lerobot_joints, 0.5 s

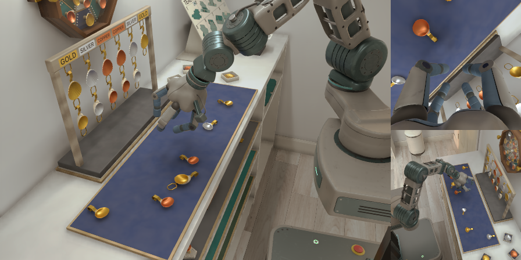R joints 73 -109 26 105 24 21 32, 577 23 114, 54 -7 -84, 82 -15 54, 48, tips 0 -34 158, 33 0 158, 0 33 157, -33 0 158. Torso joints 511. Base. Camera 287 772 631, 22 -79 -57, -97 -26 -2
{"j1.pos": 73.1, "j2.pos": -109.0, "j3.pos": 26.4, "j4.pos": 105.0, "j5.pos": 23.6, "j6.pos": 21.4, "j7.pos": 31.7, "grip.pos": 30, "thumb_x.pos": 0.0, "thumb_y.pos": -33.7, "thumb_z.pos": 157.6, "index_x.pos": 33.4, "index_y.pos": 0.0, "index_z.pos": 157.6, "middle_x.pos": 0.0, "middle_y.pos": 33.2, "middle_z.pos": 157.4, "ring_x.pos": -33.5, "ring_y.pos": 0.0, "ring_z.pos": 157.8, "t1.pos": 511.3, "forward.pos": 0.0, "left.pos": 0.0, "turn_left.pos": 0.0}

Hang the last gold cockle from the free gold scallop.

{"j1.pos": 58.5, "j2.pos": -96.2, "j3.pos": 31.1, "j4.pos": 92.9, "j5.pos": 9.9, "j6.pos": 48.7, "j7.pos": -16.3, "grip.pos": 30, "thumb_x.pos": 0.0, "thumb_y.pos": -33.7, "thumb_z.pos": 157.6, "index_x.pos": 33.5, "index_y.pos": 0.0, "index_z.pos": 157.5, "middle_x.pos": 0.0, "middle_y.pos": 33.3, "middle_z.pos": 157.4, "ring_x.pos": -33.5, "ring_y.pos": 0.0, "ring_z.pos": 157.7, "t1.pos": 511.6, "forward.pos": 0.0, "left.pos": 0.0, "turn_left.pos": 0.0}
